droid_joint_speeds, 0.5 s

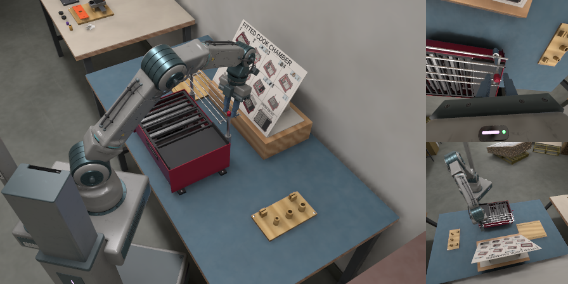R joints 61 38 28 84 -18 77 4, 437 -362 269, -21 12 -97, -55 -84 1, 27. Torso joints 542. Base. Camera -607 -519 1252, 66 14 -74, 20 -98 0

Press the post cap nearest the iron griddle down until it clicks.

[0.02, -0.08, 0.01, 0.03, 0.02, -0.02, -0.01, 1.00, 0.000, 0.000, 0.000, 0.000]
